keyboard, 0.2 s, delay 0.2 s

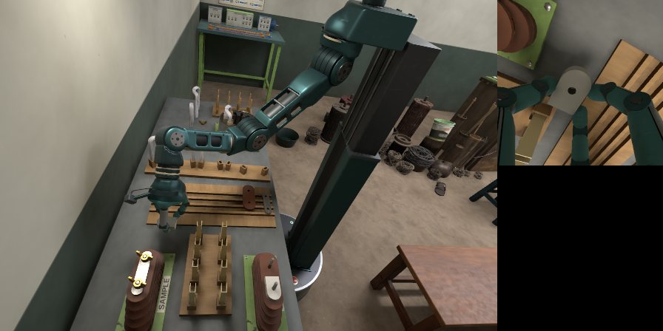R -138 615 457, 0 100 0, -2 0 100, 33, tips 0 -38 154, 16 9 153, -16 9 152. Base. Camera 699, 10 64 76, 99 -16 0

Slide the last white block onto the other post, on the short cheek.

> r11 x15
